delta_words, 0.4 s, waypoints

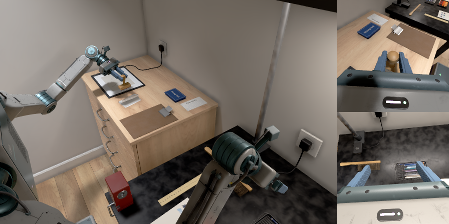R 228 542 427, 54 77 34, 54 0 -84, 110. L -275 631 1159, 76 50 -42, -48 0 -88, 27. Camera 769, -3 60 80, 100 5 0

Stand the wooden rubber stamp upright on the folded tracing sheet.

R right 0 L right 23 down 40 near 29 ccw 1 close 10
